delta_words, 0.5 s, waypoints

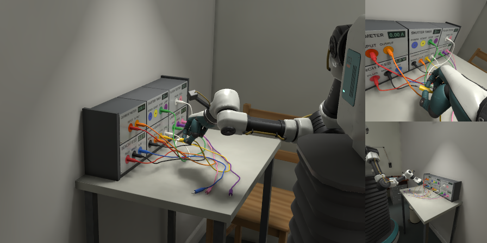R 18 519 1419, -46 89 -3, -18 -6 98, 0, tips 18 35 106, 18 56 108, 6 45 62, -10 43 55, -22 42 51. Base. Camera 621, 1 30 95, 100 -2 0

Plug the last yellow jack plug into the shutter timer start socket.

R left 33 up 51 away 96 tipaway 2 cw 18 tipright 1 close 1t501507497i502493496m500500500r500500500l500500500
